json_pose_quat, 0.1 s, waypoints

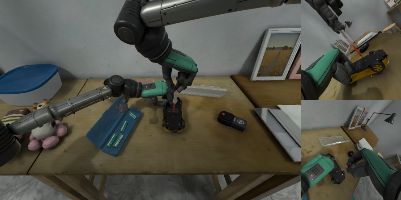R 548 -39 177, 2 -5 -100, 42 -91 5, 2, tips 15 39 124, 24 57 125, 6 54 125, -10 43 56, -22 41 52. L 607 -37 50, 11 -59 -80, -11 80 -60, 0, tips 21 -44 80, 17 -50 125, 6 -44 74, -10 -40 66, -22 -39 60. Base. Head 5 25. Camera 222 8 417, 74 7 -67, 8 -100 -2
{"right": {"position": [0.548, -0.039, 0.177], "rotation": [0.026, 0.977, 0.213, 0.005], "gripper": 0.002, "thumb": [0.015, 0.039, 0.124], "index": [0.024, 0.057, 0.125], "middle": [0.006, 0.054, 0.125], "ring": [-0.010, 0.043, 0.056], "little": [-0.022, 0.041, 0.052]}, "left": {"position": [0.607, -0.037, 0.050], "rotation": [0.033, -0.070, 0.947, -0.312], "gripper": 0.000, "thumb": [0.021, -0.044, 0.080], "index": [0.017, -0.050, 0.125], "middle": [0.006, -0.044, 0.074], "ring": [-0.010, -0.040, 0.066], "little": [-0.022, -0.039, 0.060]}, "base": [0.000, 0.000, 0.000], "head": [0.081, 0.429]}

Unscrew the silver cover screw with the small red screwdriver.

{"right": {"position": [0.558, -0.038, 0.176], "rotation": [0.022, 0.976, 0.214, -0.025], "gripper": 0.000, "thumb": [0.017, 0.048, 0.121], "index": [0.023, 0.048, 0.123], "middle": [0.006, 0.052, 0.124], "ring": [-0.011, 0.043, 0.056], "little": [-0.022, 0.041, 0.051]}, "left": {"position": [0.607, -0.037, 0.048], "rotation": [0.030, -0.075, 0.948, -0.307], "thumb": [0.022, -0.044, 0.081], "index": [0.016, -0.053, 0.125]}, "head": [0.078, 0.429]}
